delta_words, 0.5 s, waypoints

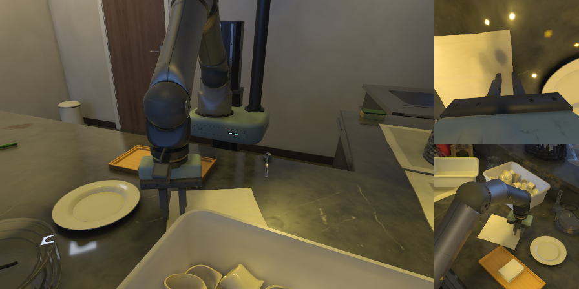R -81 332 399, 0 100 0, -99 0 -12, 22. Camera 346, 1 41 91, 100 -2 0

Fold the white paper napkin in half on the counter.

R down 4 tipaway 0 close 3
